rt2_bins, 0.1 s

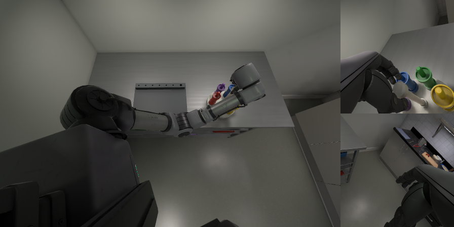R 486 -386 1225, 0 0 -100, 100 0 0, 96, tips 15 -12 123, 26 105 124, 5 106 125, -16 106 122, -40 102 103. L 640 256 1067, 0 -1 -100, -86 -50 0, 39, tips 15 -20 125, 23 -74 126, 5 -74 126, -11 -40 66, -27 -37 60. Base. Head 69 69. Camera 180 52 1613, 13 34 -93, 93 -36 0

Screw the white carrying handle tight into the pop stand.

0 128 128 128 128 128 128 0 128 128 128 128 128 128 128 128 128 128 128 128 128 128 128 128 128 128 128 128 167 150 128 128 128 128 128 128 128 128 128 128 128 128 128 128 128 128 128 128 128 128
